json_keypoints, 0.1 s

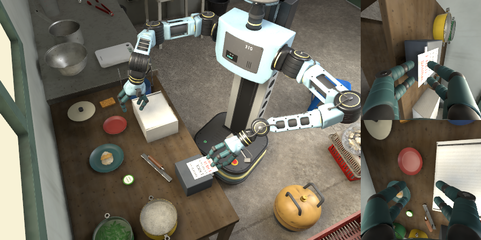R 617 -199 154, 24 -11 -97, -88 39 -26, 57, tips 19 -36 131, 19 37 131, -19 36 131, -19 -36 131. L 562 206 82, 74 -34 -57, 52 -24 82, 24, tips 19 20 131, 19 -20 131, -19 -21 131, -19 20 131. Base. Camera 1075 488 1012, -48 -43 -77, -67 74 0
{"right": {"points": [588.2, -185.7, 269.9, 650.5, -213.7, 164.1, 583.0, -183.6, 144.1], "thumb": [18.6, -36.1, 131.1], "index": [18.6, 36.7, 131.2], "middle": [-18.6, 35.7, 131.3], "ring": [-18.6, -35.8, 130.8]}, "left": {"points": [472.4, 247.3, 150.5, 573.3, 201.1, 99.7, 550.2, 211.6, 63.6], "thumb": [18.7, 19.8, 131.2], "index": [18.6, -20.5, 131.1], "middle": [-18.6, -20.8, 131.0], "ring": [-18.6, 20.2, 130.9]}, "base": [0.0, 0.0, 0.000]}

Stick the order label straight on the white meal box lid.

{"right": {"points": [588.0, -185.6, 270.1, 650.3, -213.6, 164.3, 582.9, -183.6, 144.2], "thumb": [18.6, -36.8, 130.4], "index": [18.6, 37.1, 131.1], "middle": [-18.6, 36.7, 131.1], "ring": [-18.6, -36.7, 131.5]}, "left": {"points": [480.2, 242.9, 150.6, 578.9, 198.0, 96.3, 560.5, 206.4, 67.4], "thumb": [18.7, 14.8, 131.2], "index": [18.6, -15.5, 131.1], "middle": [-18.6, -15.8, 131.0], "ring": [-18.6, 15.2, 130.9]}, "base": [0.1, 0.1, 0.000]}
